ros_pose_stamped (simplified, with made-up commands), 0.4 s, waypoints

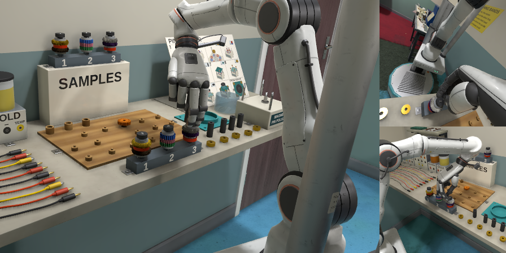R 497 26 98, -2 0 -100, -94 35 2, 0, tips 6 76 167, 32 76 176, 9 83 180, -14 61 79, -31 60 72. Base. Camera -359 558 463, 80 -49 -36, -49 -87 10
pose: {position: {x: 0.4965, y: 0.0261, z: 0.0977}, orientation: {x: 0.572, y: -0.821, z: -0.003, w: 0.009}}
gripper: {position: 0.0000}
thumb: {thumb_x: 0.0059, thumb_y: 0.0757, thumb_z: 0.1669}
index: {index_x: 0.0325, index_y: 0.0760, index_z: 0.1764}
middle: {middle_x: 0.0092, middle_y: 0.0827, middle_z: 0.1802}
ring: {ring_x: -0.0141, ring_y: 0.0613, ring_z: 0.0793}
little: {little_x: -0.0314, little_y: 0.0597, little_z: 0.0721}
base: {forward: 0.0000, left: 0.0000, turn_left: 0.000}

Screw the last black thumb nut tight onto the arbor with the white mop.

pose: {position: {x: 0.4957, y: 0.0265, z: 0.0973}, orientation: {x: 0.570, y: -0.822, z: -0.004, w: 0.011}}
thumb: {thumb_x: 0.0237, thumb_y: 0.0893, thumb_z: 0.1621}
index: {index_x: 0.0297, index_y: 0.0630, index_z: 0.1708}
middle: {middle_x: 0.0071, middle_y: 0.0586, middle_z: 0.1683}
ring: {ring_x: -0.0143, ring_y: 0.0617, ring_z: 0.0790}
little: {little_x: -0.0308, little_y: 0.0597, little_z: 0.0721}
